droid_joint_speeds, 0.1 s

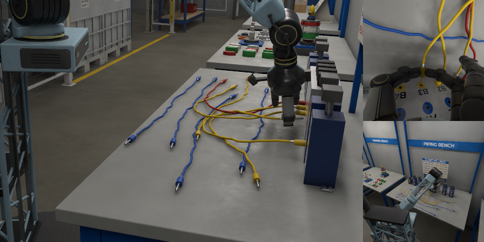R joints 47 53 35 94 -18 35 -89, 783 -213 878, 21 24 -95, 18 94 28, 7, tips 0 -18 158, 30 94 176, 0 12 160, -30 96 176. Torso joints 522. Base. Camera 368 -1426 1293, 9 94 -33, 100 -8 4

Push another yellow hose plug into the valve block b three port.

[-0.03, 0.04, 0.00, -0.09, 0.00, 0.05, -0.01, 1.00, 0.000, 0.000, 0.000, 0.000, 0.000, 0.000, 0.000, 0.000, 0.000, 0.000, 0.000, 0.000, 0.000, 0.000, 0.000, 0.00]
